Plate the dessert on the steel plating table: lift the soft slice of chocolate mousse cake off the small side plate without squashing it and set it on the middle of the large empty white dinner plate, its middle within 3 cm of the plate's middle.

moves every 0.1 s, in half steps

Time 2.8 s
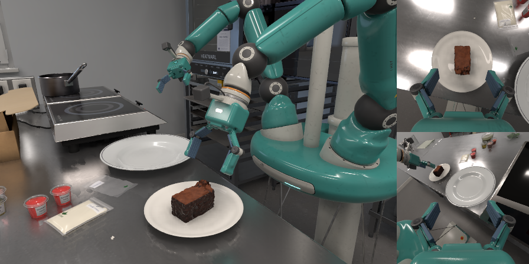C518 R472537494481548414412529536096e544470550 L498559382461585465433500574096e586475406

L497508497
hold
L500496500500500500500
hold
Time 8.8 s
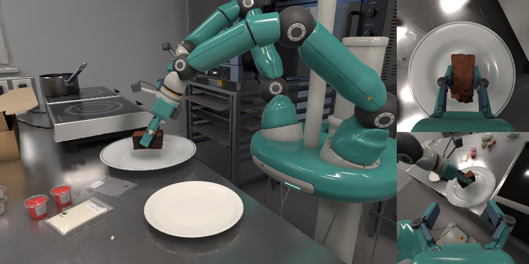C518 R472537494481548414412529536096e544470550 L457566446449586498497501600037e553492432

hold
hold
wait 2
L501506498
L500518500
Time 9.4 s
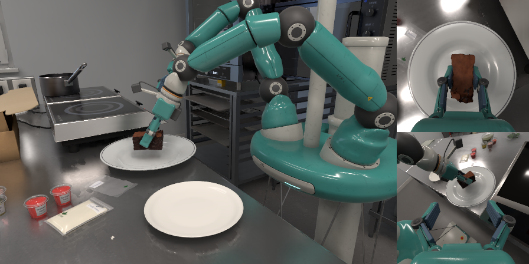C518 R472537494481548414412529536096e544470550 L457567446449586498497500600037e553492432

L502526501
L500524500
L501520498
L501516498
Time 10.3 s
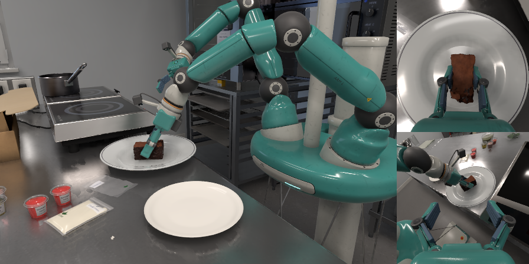C518 R472537494481548414412529536096e544470550 L457574446448586498497500600037e551495432

L500500500500502500540
L500500500500502500540
L500500500501500498540
L502498501500500500540
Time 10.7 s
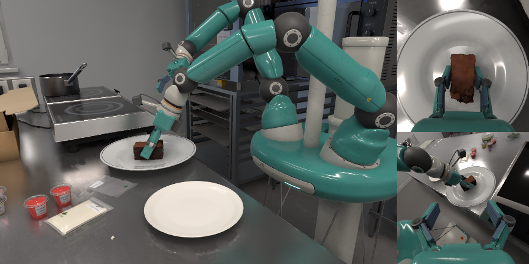C518 R472537494481548414412529536096e544470550 L457575446449586499497500600050e550495432

L502496501500500500540
L502496501500500500539
hold
hold
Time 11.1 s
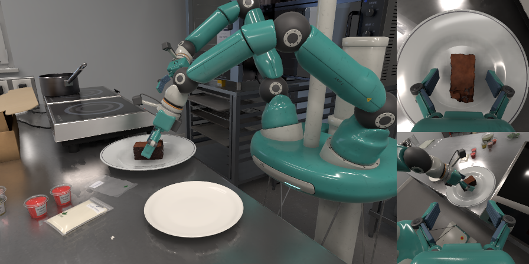C518 R472537494481548414412529536096e544470550 L457575446449586499497500600095e551495432

hold
hold
L506488500
L513476500
L520458501
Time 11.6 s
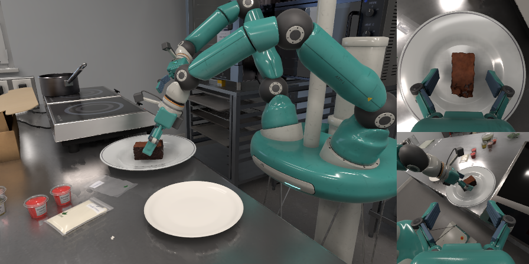C518 R472537494481548414412529536096e544470550 L459572446449586499497500600095e552493431

L530442502
L538426501
L543414502
L543414502
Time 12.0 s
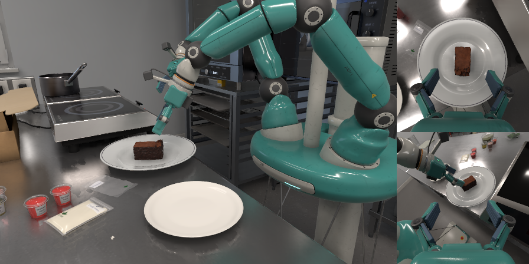C518 R472537494481548414412529536096e544470550 L467555446448586499497500600095e561484430

L540420502
L533434502
L526448501
L517466501
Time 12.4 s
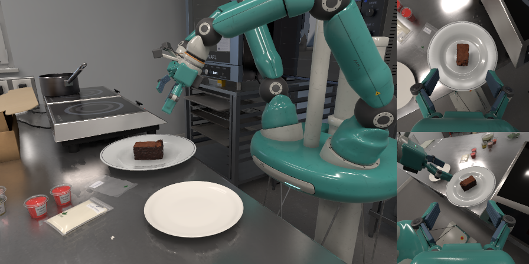C518 R472537494481548414412529536096e544470550 L473543447449586499497500600095e570477430

L507484501
hold
L500498500
hold
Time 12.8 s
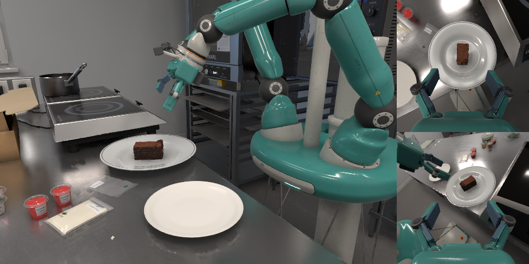C518 R472537494481548414412529536096e544470550 L474542447449586499497500600095e571476430

hold
hold
hold
hold
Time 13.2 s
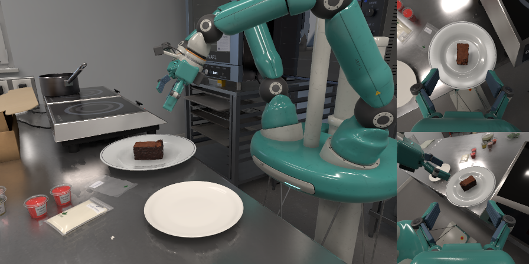C518 R472537494481548414412529536096e544470550 L474542447449586499497500600095e571476430

hold
hold
hold
hold
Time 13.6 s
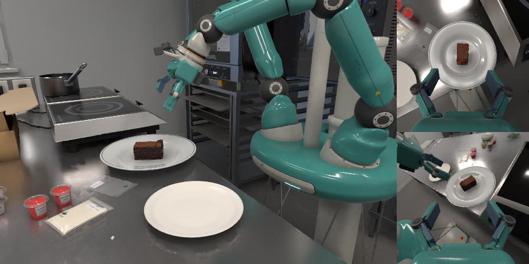C518 R472537494481548414412529536096e544470550 L474542447449586499497500600095e571476430

done
